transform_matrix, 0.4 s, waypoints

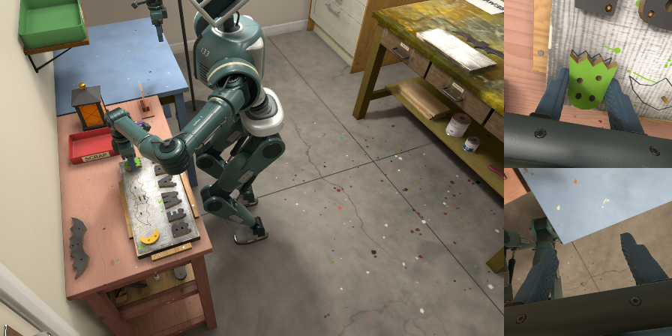R 285 -389 228, 0 0 -100, -1 -100 0, 70. L 437 212 50, -1 1 -100, -16 99 2, 40. Base. Camera 190 1178 1027, -14 -65 -74, -98 20 1
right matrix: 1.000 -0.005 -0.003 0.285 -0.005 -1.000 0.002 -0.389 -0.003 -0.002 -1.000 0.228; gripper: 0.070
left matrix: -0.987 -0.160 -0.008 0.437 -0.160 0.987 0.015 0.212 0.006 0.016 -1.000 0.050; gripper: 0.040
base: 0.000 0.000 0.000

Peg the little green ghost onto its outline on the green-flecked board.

left matrix: -0.986 -0.168 -0.007 0.436 -0.168 0.985 0.022 0.211 0.003 0.023 -1.000 0.031; gripper: 0.030
